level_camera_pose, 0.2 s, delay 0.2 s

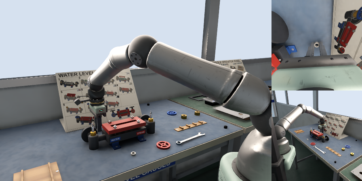R -181 399 866, 0 100 0, -48 0 88, 17. Camera 1262, 0 24 97, 100 0 0
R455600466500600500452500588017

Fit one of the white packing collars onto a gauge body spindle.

R457590466500600500450500587009
